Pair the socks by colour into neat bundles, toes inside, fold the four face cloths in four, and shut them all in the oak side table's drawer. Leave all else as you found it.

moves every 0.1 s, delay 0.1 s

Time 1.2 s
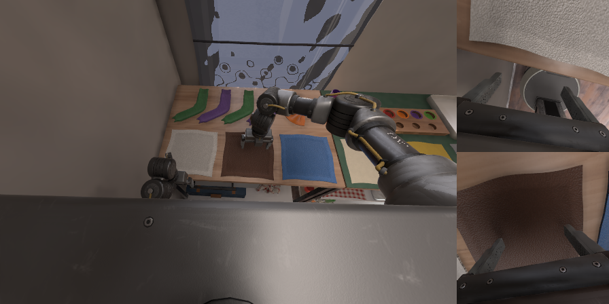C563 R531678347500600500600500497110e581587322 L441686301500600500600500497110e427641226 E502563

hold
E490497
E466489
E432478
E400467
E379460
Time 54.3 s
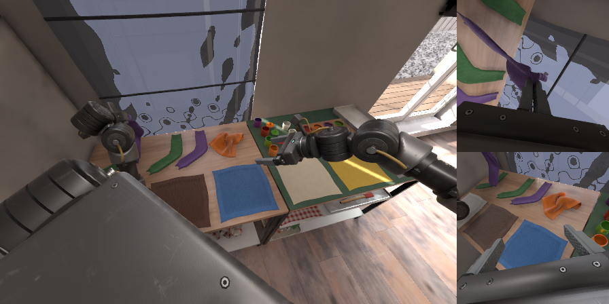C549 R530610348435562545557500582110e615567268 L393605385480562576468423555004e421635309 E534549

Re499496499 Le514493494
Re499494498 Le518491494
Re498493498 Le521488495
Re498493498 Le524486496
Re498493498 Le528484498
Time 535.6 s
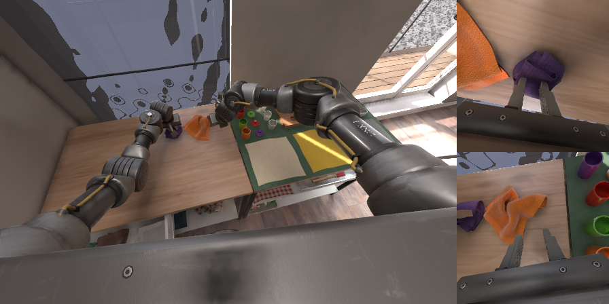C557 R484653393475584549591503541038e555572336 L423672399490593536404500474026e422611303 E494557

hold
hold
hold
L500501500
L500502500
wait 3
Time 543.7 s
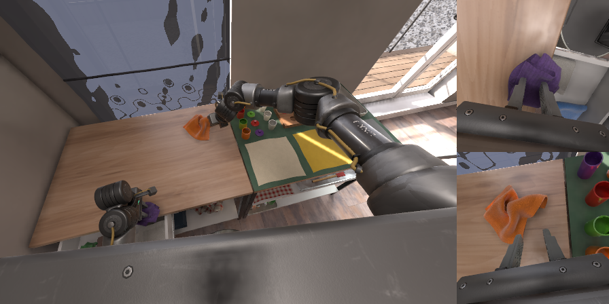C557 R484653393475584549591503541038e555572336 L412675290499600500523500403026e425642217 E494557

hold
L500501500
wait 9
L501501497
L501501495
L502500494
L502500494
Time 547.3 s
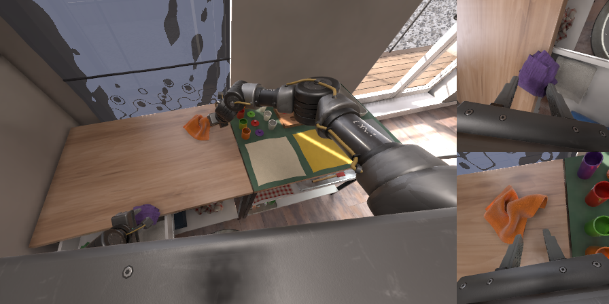C557 R484653393475584549591503541038e555572336 L414664281487584552520554418052e396625188 E494557

L503499492509500502500e466477493
L503498492512500503504
L502501492513500503500
L502503492514501503503
L501506493514501503500
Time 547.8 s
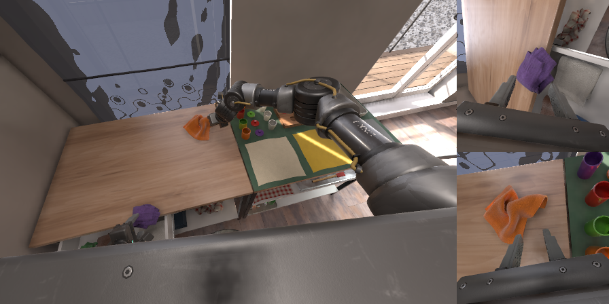C557 R484653393475584549591503541038e555572336 L414665276483573567517569429064e384614183 E494557

L502507493514500503503
L501508494512500503500
L501507496510500503500
L500506497508500502500
L500504498505500501500
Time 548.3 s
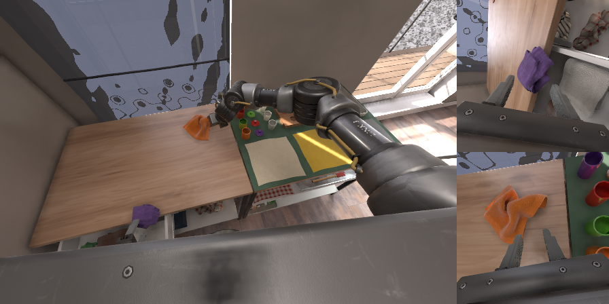C557 R484653393475584549591503541038e555572336 L415668273481556581513583446067e384612179 E494557

L500502499
hold
hold
L500502500502500501500
L500504499504500501503
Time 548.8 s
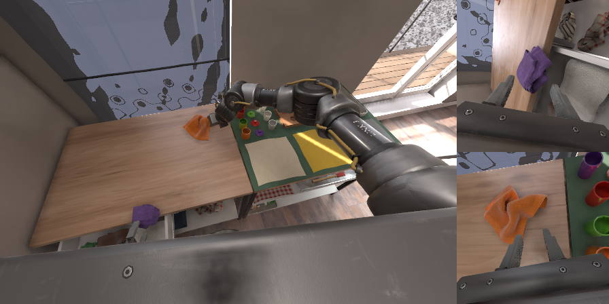C557 R484653393475584549591503541038e555572336 L415669273480553583512585449067e385612179 E494557

L501506498507500502500
L501508498510500502500
L500510498512500503500
L499509499513500504500
L500507500513500504500
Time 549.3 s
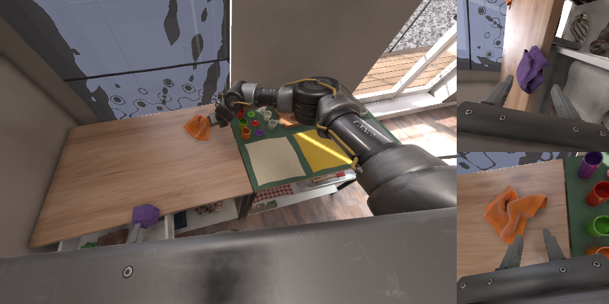C557 R484653393475584549591503541038e555572336 L415673272478536591508593465070e390615178 E494557

L500504501512500503500
L499503505
L497502509
L496502515500500500500
L495502519
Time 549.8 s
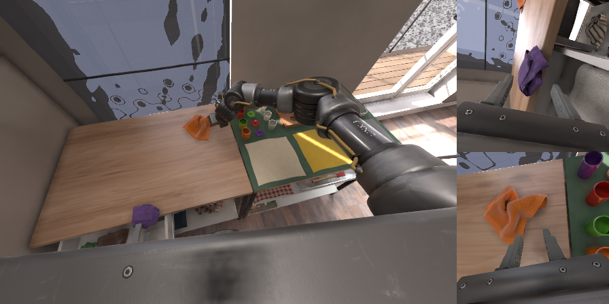C557 R484653393475584549591503541038e555572336 L414675276477526594506597475070e393618180 E494557

L495501521e495508515
L495500519
L496500515
L497500510
L499500505
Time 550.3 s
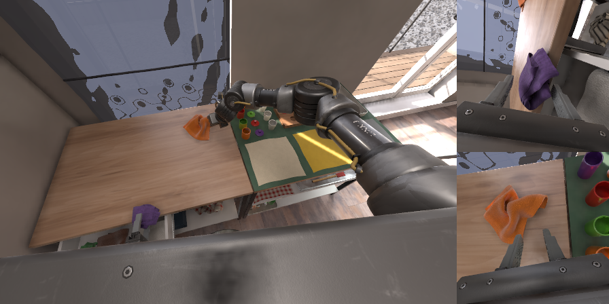C557 R484653393475584549591503541038e555572336 L412675284477526594506597475070e391621186 E494557

hold
L500500500
hold
hold
L500500500500500500492
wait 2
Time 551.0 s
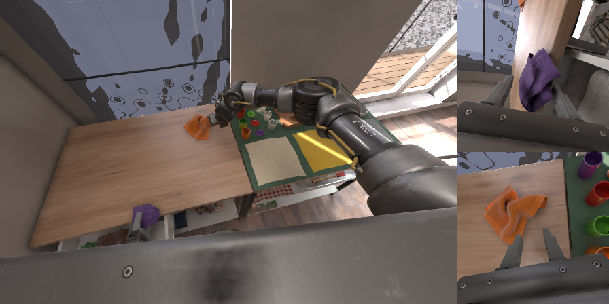C557 R484653393475584549591503541038e555572336 L412675285477526594506597475063e391621186 E494557

hold
L500500500500500500491
hold
hold
hold
L500499500500500500491
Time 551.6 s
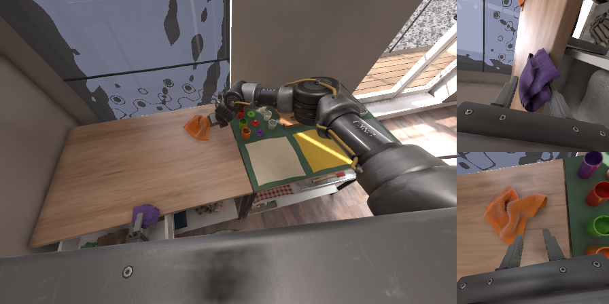C557 R484653393475584549591503541038e555572336 L412675285477526594506597475053e391621186 E494557

hold
hold
hold
L500500500500500500492
hold
hold
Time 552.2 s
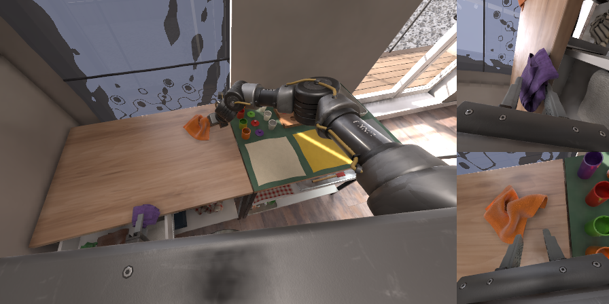C557 R484653393475584549591503541038e555572336 L412675285477526594506597475036e391621186 E494557

hold
L500500500500500500490
hold
hold
hold
L501500500500500500490
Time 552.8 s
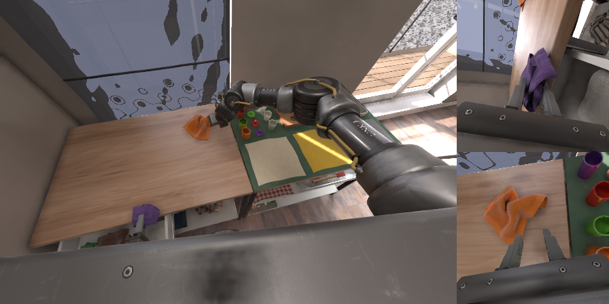C557 R484653393475584549591503541038e555572336 L411675285477526594506597475026e391621186 E494557

L501500500500500500490
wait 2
L500500500500500500492
L500500500500500500492
L500500500500500500492
L500500500500500500493
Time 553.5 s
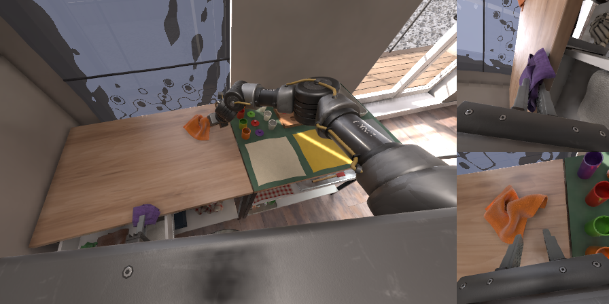C557 R484653393475584549591503541038e555572336 L412675285477526594506597475012e391621186 E494557

L500500500500500500494
L500500500500500500494
L500500500501500500495
L500500500501500500495
L500500500500500500495
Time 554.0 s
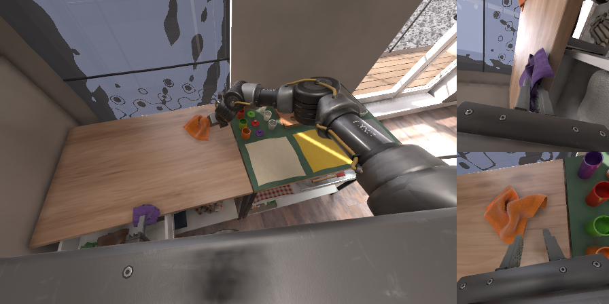C557 R484653393475584549591503541038e555572336 L412675285477525594506597476010e391621186 E494557

hold
hold
L500495499499500500500
L500490497498500500500
L500483495496500499500
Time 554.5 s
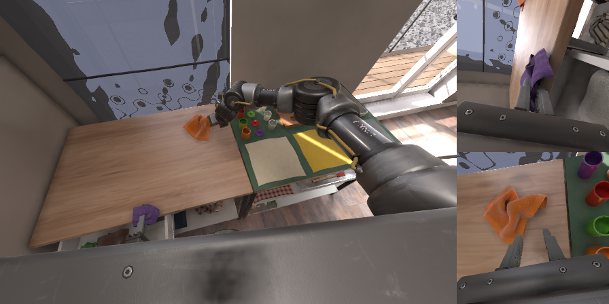C557 R484653393475584549591503541038e555572336 L412674284478527594506596473010e390620185 E494557

L499479493494499498500
L498480492493498498500
L497484490493496498500
L494490489494493497500
L491494487495490497500
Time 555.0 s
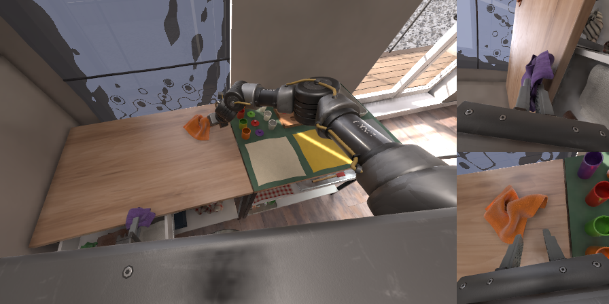C557 R484653393475584549591503541038e555572336 L410665280474539588512592463010e387615181 E494557

L488497486495488497500
L487498485495487497500
L484498485495487497500
L483498484496487497500e520498484
L481498484496487497500e521497484
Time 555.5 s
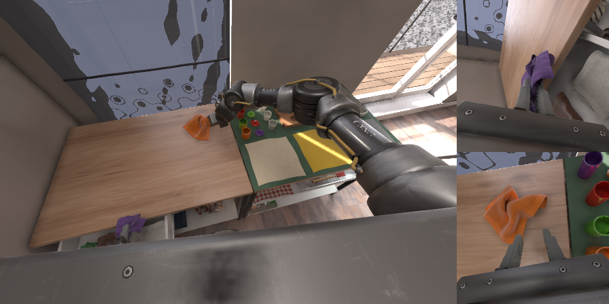C557 R484653393475584549591503541038e555572336 L403664272458548577525588459010e394614175 E494557

L482499482495487497500e522497484
L481499483495487497500e521497486
L480499483495487497500e519499489
L480500483496488497500e519498490
L481500484496488497500e522500491
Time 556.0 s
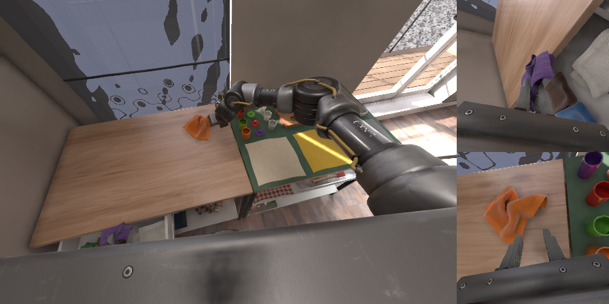C557 R484653393475584549591503541038e555572336 L393663264445556562539583459010e404613168 E494557

L482500483495487497500e523503494
L483500484495487497500e525506497
L484502485496487498500e530507498
L484502485497487498500e534507500
L484502485497487498500e535509503
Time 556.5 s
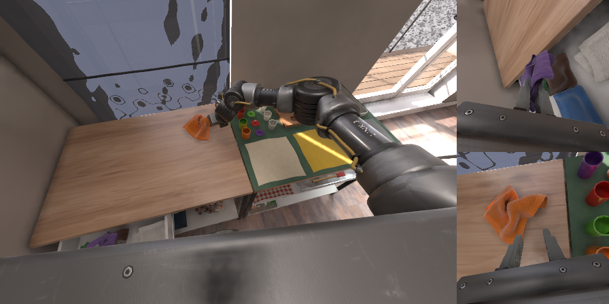C557 R484653393475584549591503541038e555572336 L384664256436563544551578463010e417615165 E494557

L484503485496486498500e536512506
L484504485496487498500e536513511
L484505485496487498500e535513514
L484505485497486498500e534515517
L485506485497486498500e533516522
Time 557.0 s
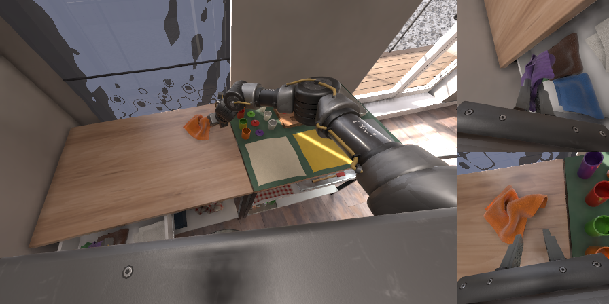C557 R484653393475584549591503541038e555572336 L375666248430568524561574471010e435621171 E494557

L485507485497487498500e530517525
L485507485496487498500e524518528
L485508485496487499500e520518532
L485509485496486499500e519518535
L486510485497486498500e514518536
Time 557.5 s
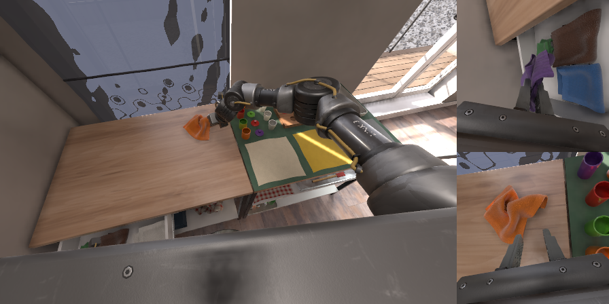C557 R484653393475584549591503541038e555572336 L367670241429570503569570482010e447630184 E494557

L486509486497486498500e509518538
L485510486496487498500e502517536
L485511486496487498500e497515536
L485511486496487498500e496514536
L486511486497487498500e498513539
